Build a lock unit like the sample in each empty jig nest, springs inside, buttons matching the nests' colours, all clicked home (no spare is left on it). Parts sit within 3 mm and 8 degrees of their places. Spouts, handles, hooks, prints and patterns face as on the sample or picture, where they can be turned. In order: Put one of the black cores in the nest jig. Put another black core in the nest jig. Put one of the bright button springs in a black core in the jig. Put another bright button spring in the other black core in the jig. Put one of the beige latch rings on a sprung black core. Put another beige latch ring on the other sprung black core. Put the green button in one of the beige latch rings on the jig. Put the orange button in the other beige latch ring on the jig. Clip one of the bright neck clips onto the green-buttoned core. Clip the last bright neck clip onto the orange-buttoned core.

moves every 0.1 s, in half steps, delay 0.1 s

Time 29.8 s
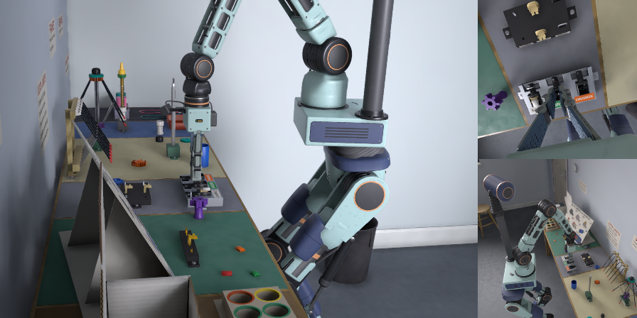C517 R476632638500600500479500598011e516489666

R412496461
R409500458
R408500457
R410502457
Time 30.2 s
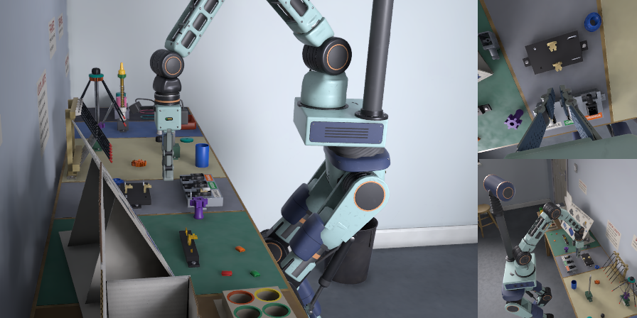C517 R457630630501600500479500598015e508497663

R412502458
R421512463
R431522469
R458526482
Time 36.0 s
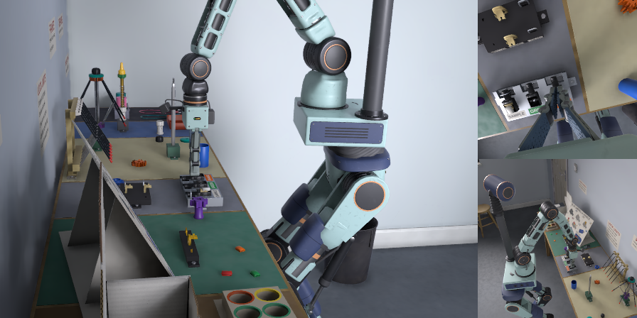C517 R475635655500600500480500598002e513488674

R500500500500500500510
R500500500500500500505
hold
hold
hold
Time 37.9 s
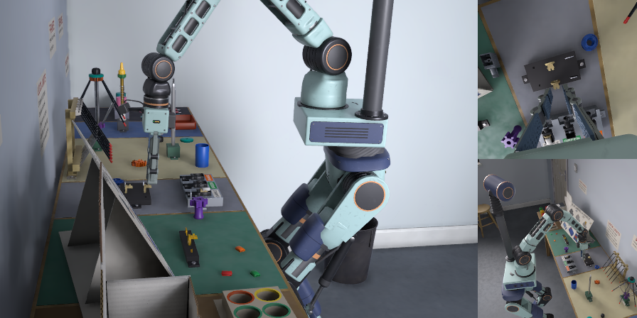C517 R449634633494600498480501598027e505499664

hold
hold
hold
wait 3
R500512500
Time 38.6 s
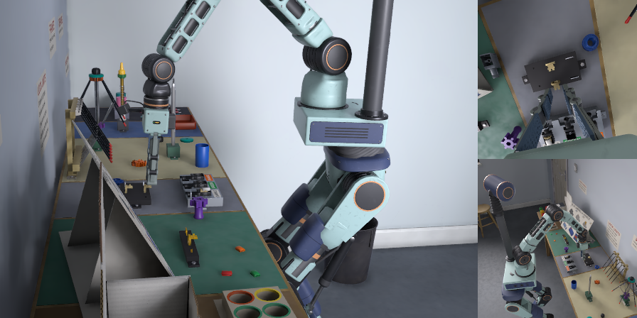C517 R449634633494600498480501598027e505499664

R500520500
R500514500
R500504500
hold
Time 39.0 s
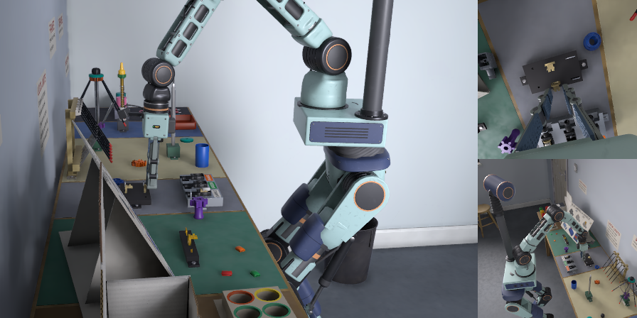C517 R449637633494600498480501598027e504500663

R500500500500500500481
hold
hold
hold
hold
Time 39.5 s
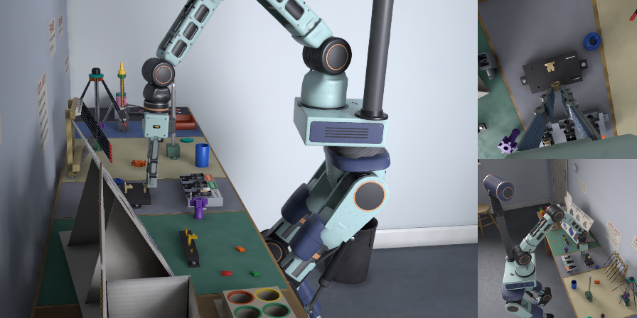C517 R449637633494600498480501598016e504500663

hold
hold
hold
R500482500
R503464500
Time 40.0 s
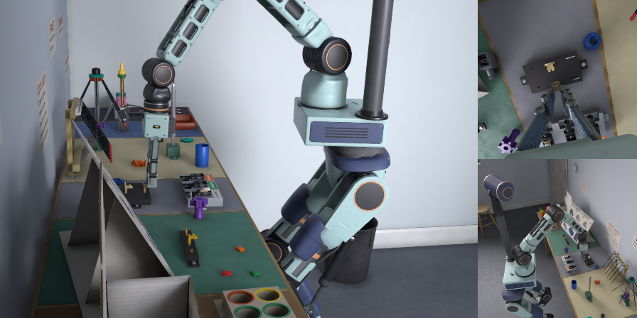C517 R449637633494600498480501598016e504500663

R523450504501500498500
R545448510
R568464514501500496500
R582486518
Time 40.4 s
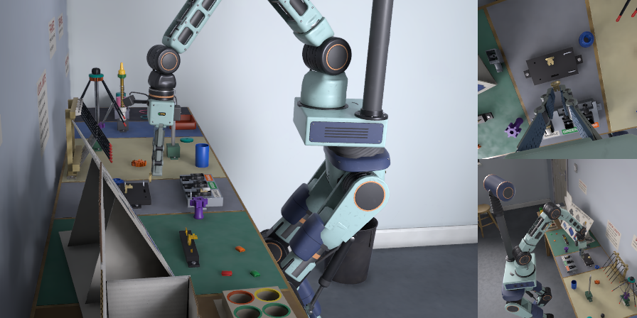C517 R454627634494600498480501598016e511493666

R586496519502500494500
R586496519502500494500
R578502517501500493500
R565508514
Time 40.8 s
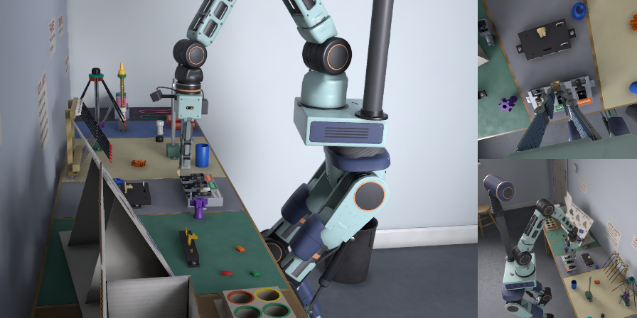C517 R473625638497600499479500598016e521485668

R540514508
R520516504
R507514501
R503508500
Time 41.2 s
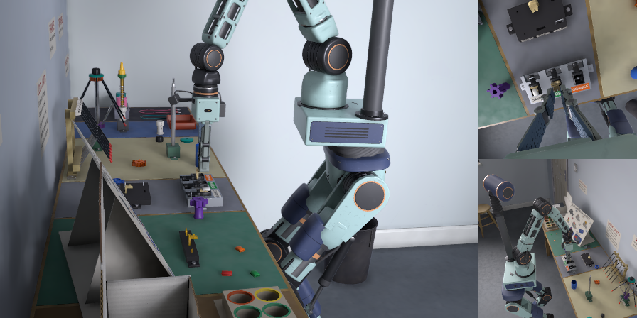C517 R483627640499600499479501598016e523483669

hold
hold
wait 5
R500504500501500498500
R500508500500500497500
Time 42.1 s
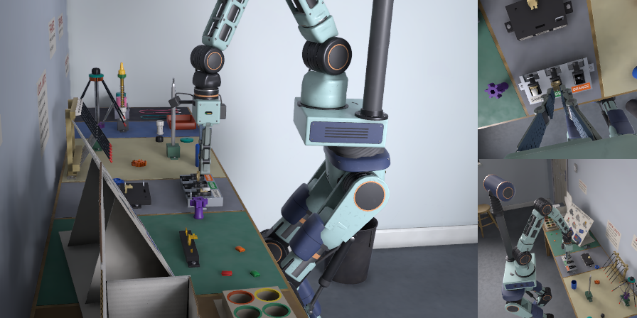C517 R483628640499600499479501598016e523484668

R499512502
R499514502
R500518500
R500520500
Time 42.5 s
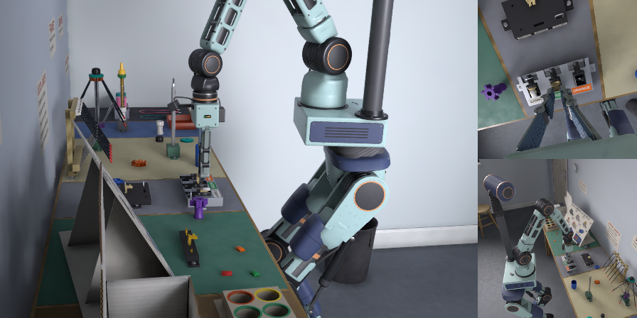C517 R483631640501600499479501598016e520485668

R500520500
R500518500
R498516499
R498512499
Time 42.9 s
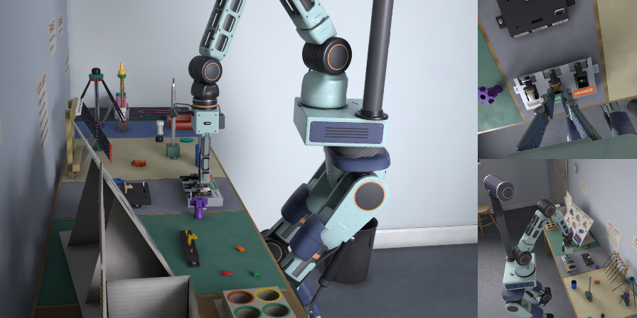C517 R483635640500600499480501598016e518488666

R500512500
R500512500
hold
hold
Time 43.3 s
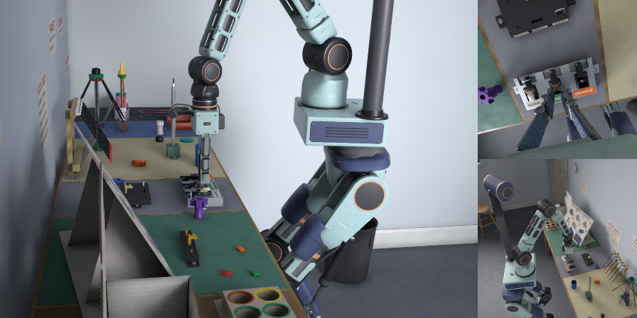C517 R483635640501600499479501598016e517488666

R500506500502500501510
R500502500502500501505
hold
hold
hold
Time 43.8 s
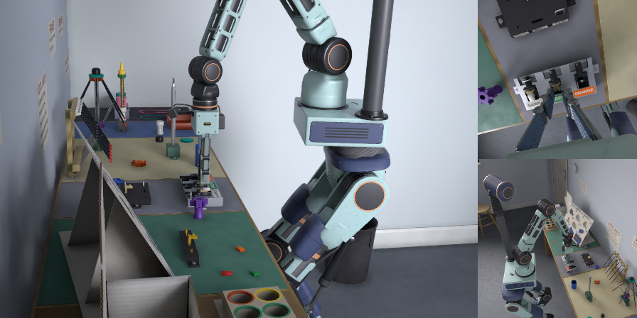C517 R483635640500600500479500598020e518488665

hold
R500490500
R493480499
R461476493499500502500
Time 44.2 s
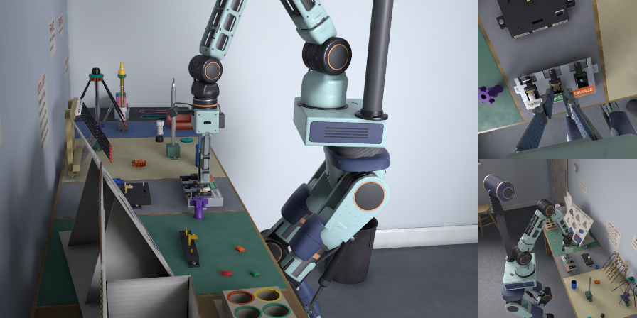C517 R483634640500600500479500598021e518488665

R427480484499500502506
R405490478500500503500
R396496479499500504500
R394500479498500506500
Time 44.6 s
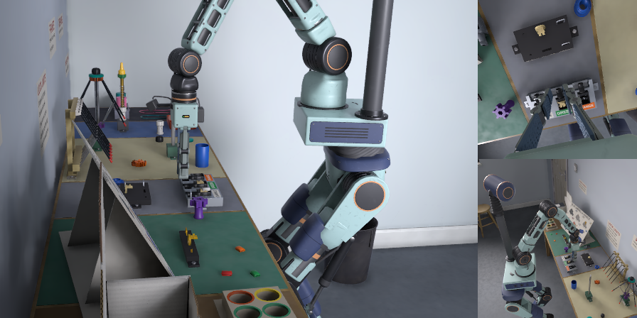C517 R466630637499600499479500598027e515490666

R396500479498500506500
R404504480500500506500
R414508481500500506500
R441514486499500504500
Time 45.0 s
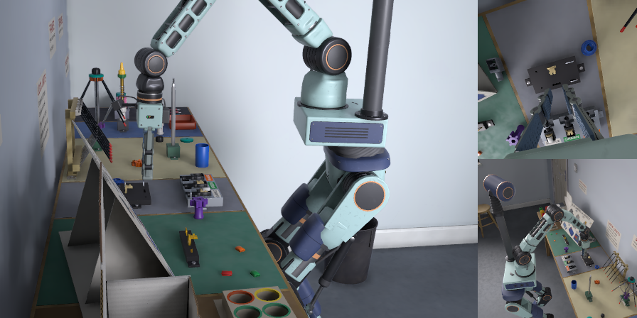C517 R444631632496600499480500598027e505499664

R467518492
R487514497
R496508499
hold
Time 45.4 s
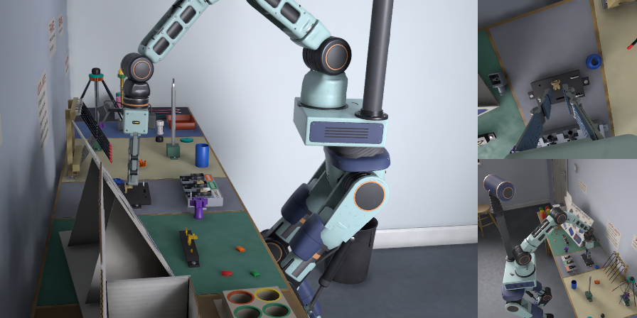C517 R437634631495600498480501598027e500506663

hold
hold
hold
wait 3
R500510500
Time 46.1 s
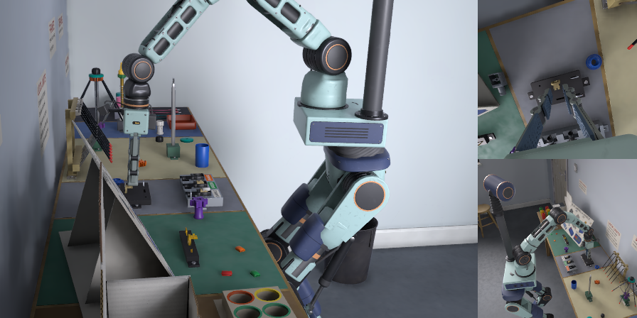C517 R437634631494600498480501598027e500505663

R500520500
R500516500
R500506500499500502500
R500500500
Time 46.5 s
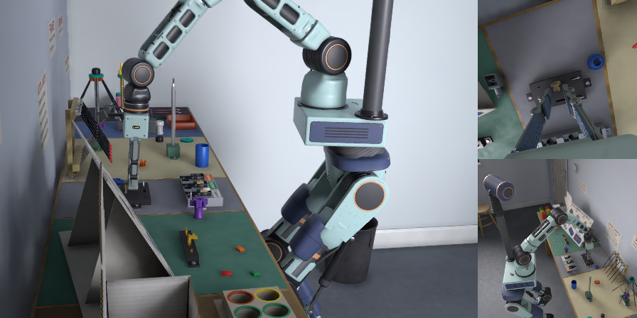C517 R437637631494600498480501598027e499507662

hold
hold
R500500500500500500481
hold
hold
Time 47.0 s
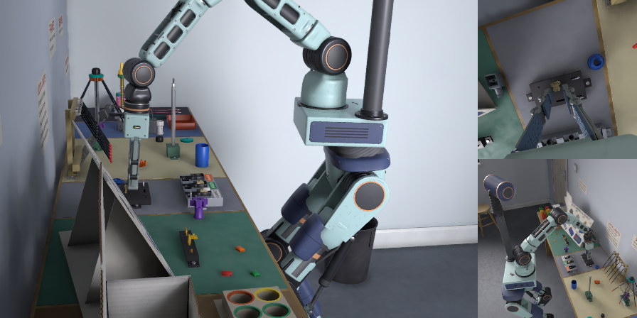C517 R437637631494600498480501598024e499507663

hold
hold
hold
hold
